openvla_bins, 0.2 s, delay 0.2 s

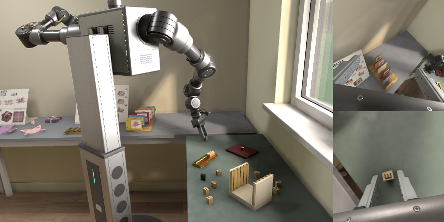R 229 149 1498, 35 93 10, -48 27 -84, 36. L -451 -473 1663, 74 44 50, 54 5 -84, 110. Base. Camera 1370, -5 -96 -28

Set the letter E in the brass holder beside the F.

128 128 128 128 128 128 4 128 128 128 128 128 128 255 128 128 128
